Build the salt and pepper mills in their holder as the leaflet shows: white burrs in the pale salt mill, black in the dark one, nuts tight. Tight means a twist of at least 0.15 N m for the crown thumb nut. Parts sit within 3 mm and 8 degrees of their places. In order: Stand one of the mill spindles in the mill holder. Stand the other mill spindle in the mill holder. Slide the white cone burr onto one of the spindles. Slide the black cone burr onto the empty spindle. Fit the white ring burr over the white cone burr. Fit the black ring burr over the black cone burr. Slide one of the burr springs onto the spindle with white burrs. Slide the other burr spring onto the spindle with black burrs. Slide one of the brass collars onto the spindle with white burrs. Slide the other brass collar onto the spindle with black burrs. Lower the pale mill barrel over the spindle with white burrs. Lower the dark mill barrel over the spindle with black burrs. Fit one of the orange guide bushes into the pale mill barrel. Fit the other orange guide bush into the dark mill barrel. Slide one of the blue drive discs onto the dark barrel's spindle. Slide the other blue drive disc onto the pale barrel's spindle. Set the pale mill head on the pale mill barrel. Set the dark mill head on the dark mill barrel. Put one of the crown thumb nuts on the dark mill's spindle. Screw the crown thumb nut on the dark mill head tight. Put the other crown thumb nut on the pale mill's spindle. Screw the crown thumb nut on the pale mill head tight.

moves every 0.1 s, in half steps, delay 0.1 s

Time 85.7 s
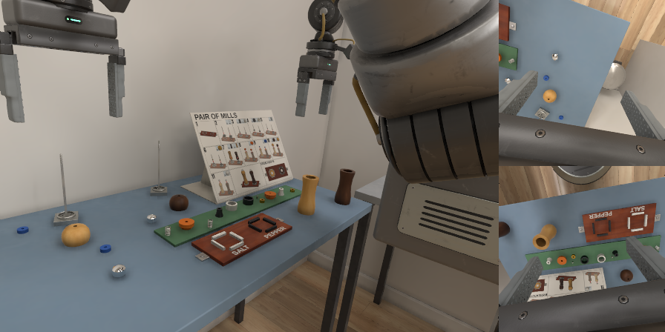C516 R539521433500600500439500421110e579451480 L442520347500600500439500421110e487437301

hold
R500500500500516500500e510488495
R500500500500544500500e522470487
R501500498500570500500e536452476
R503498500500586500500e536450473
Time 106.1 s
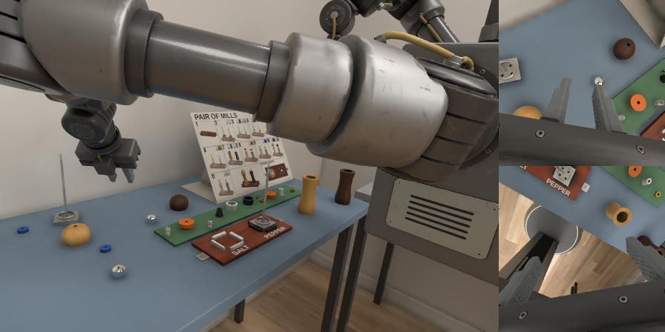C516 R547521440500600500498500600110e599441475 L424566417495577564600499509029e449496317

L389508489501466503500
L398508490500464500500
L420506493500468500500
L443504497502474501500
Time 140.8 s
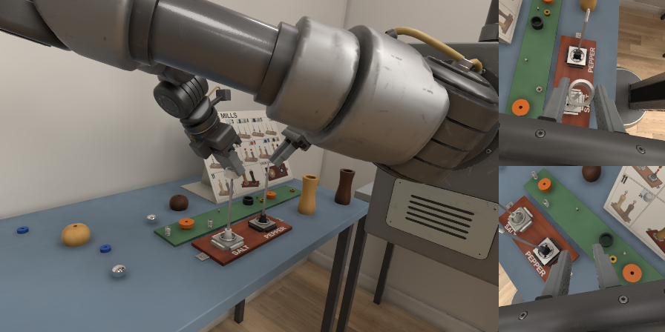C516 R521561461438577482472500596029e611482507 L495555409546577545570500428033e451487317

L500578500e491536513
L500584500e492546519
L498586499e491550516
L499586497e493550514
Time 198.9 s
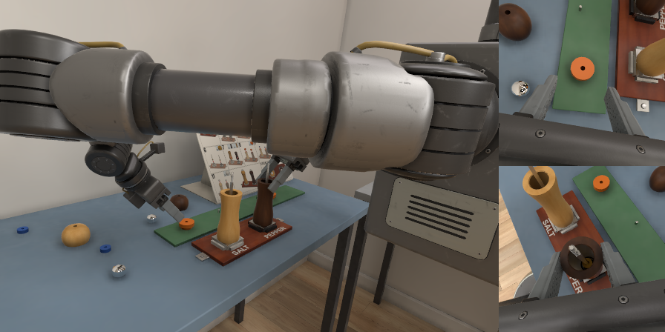C516 R514569431444577468450500586060e588492500 L461585417546577544569500428055e449511329

L538522536
L529526528
L519530515
L507526505
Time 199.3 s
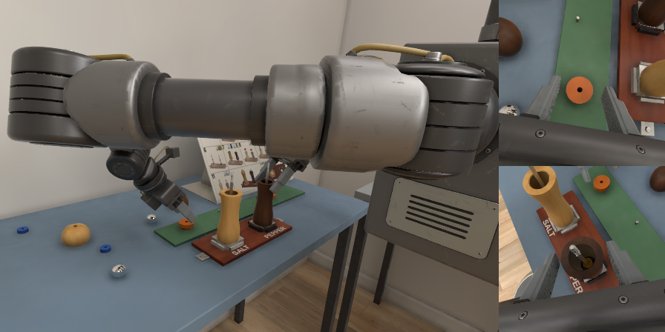C516 R514569432444576468450500587063e588492500 L468590424547577544569499428055e449514334

L503520502
L501510503
hold
L500500500
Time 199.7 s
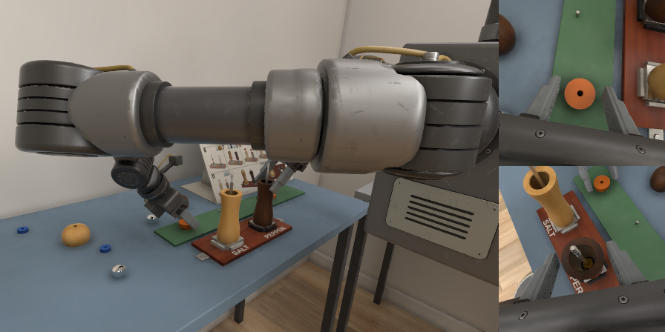C516 R514569431444577468450500586063e588492500 L468594424547577544569500428055e449516335

hold
hold
L500500500500500500477
hold
hold
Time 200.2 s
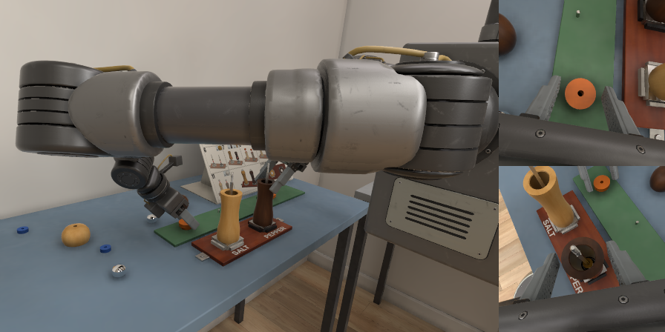C516 R514569431444577468450500586063e588492500 L468594424547577544569500428052e449516335

hold
hold
R513484509 L501478498
R531470522e540468513 L502454497
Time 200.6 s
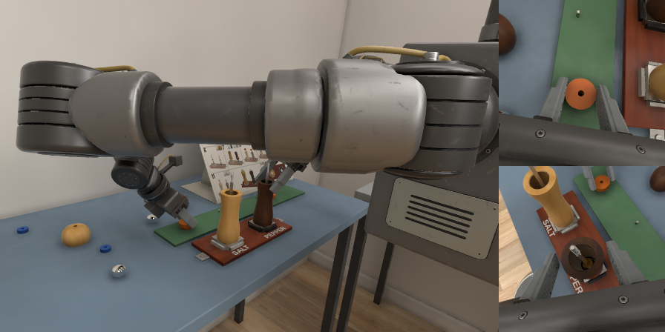C516 R515569431444577468450500586063e589491501 L468594424547577544569499428038e449516335

R546464542500498500500 L505426489502502501490
R554468562500496500500 L513412475500504500500
R550488583500490500500 L516404463500506500500
R541510596500484500500 L522408454500506500500e499444446
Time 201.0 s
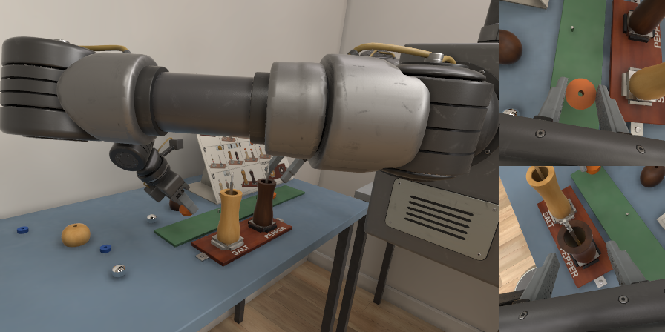C516 R524562441445577467448500585063e607488507 L470578421547577544568500427037e448507328

R529530603500482500500 L529412447
R519542603500482500500e561530518 L536416445
R514548600500484500500 L545420446
R511552597500490500500 L550428452498498499500
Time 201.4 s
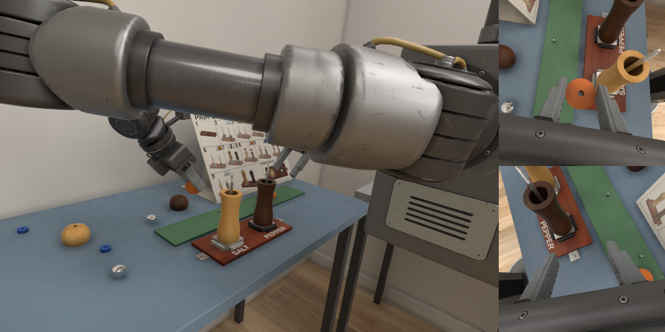C516 R529568462449576460438500578063e621494511 L476560410547577543567501426037e449497315

R509554596501494498500 L551442462
R507554595 L547454474499496497500
R505546581 L536470483
R504540568500500500500 L524482490
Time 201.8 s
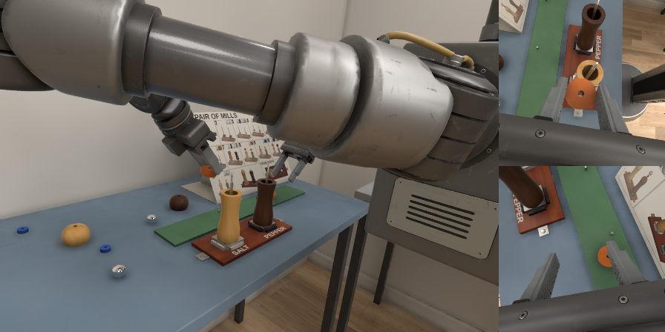C516 R531579482452577458434500575063e623500512 L486549403546577544569500428037e451494308

R501526547 L513490495500500500500
R501518530
R501510513
R502504504
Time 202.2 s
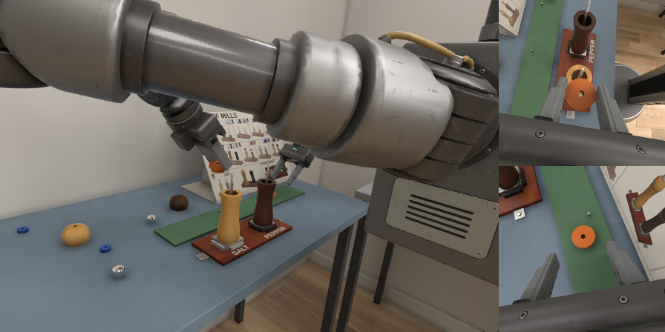C516 R532584491452577457434500575063e623503513 L488547402546577544569500428037e451494308

hold
hold
hold
L516500516
L530500530
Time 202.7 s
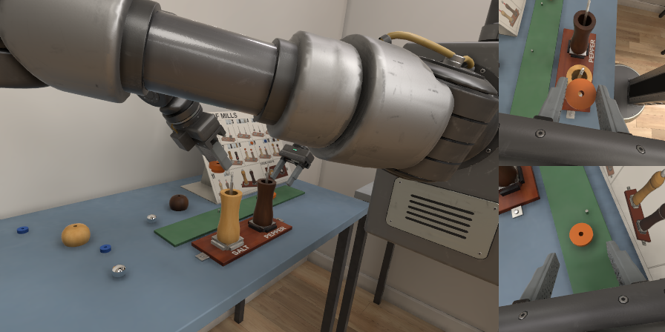C516 R532585491452577458434500575063e623503513 L488547402546577544569500428037e451494309

L537500535
L533504533
L521512519
L508522506
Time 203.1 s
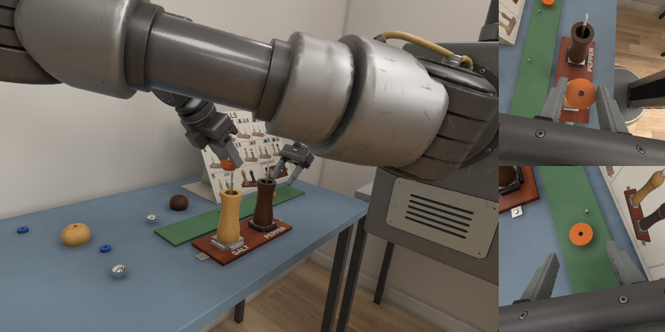C516 R532585491452577458434500575063e623503513 L495548409546577544569500428037e450494317

L500534500
L500544500
L500550500e498522503
L500552500e498522503
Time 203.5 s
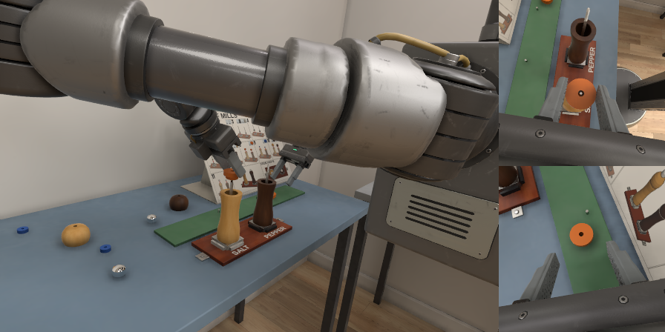C516 R532585491452577458434500575063e623503513 L495555409546577544569500428037e449498317

L500540500
L501528498
L499514497
hold
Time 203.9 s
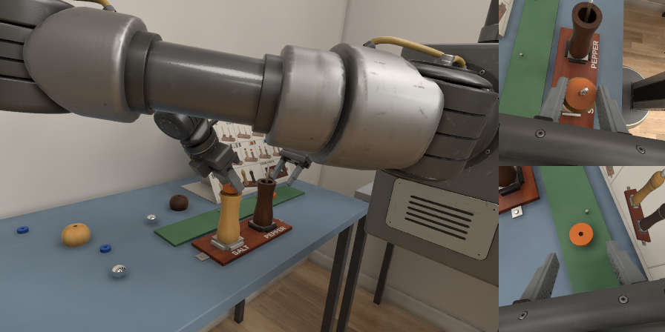C516 R532585491452577458434500575063e623503513 L495563409546577544569500428037e449501318

L500500500
hold
hold
R488502489500500500492 L500500500500500500514
R474508477
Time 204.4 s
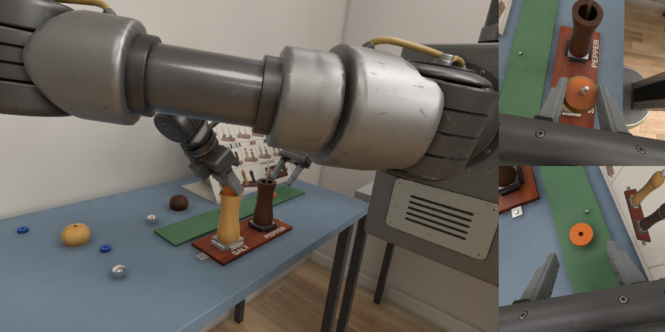C516 R532585491452577458434500575063e622503512 L495563409546577544569500428037e449501318

R463514469
R459522467e456512494
R469528474e463514494
R483532483
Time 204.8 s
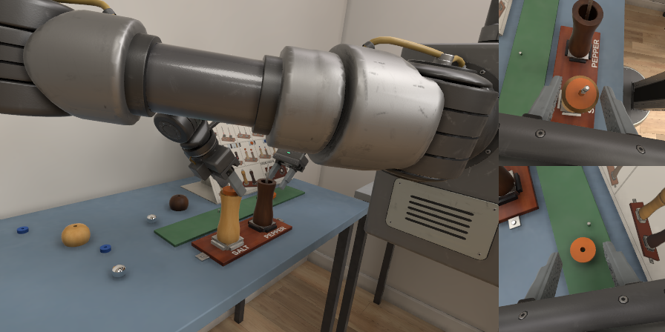C516 R524588485452577457434500575055e614506511 L495563409546577544569500428051e449501318

R495526494
R498518499
R500510500
hold
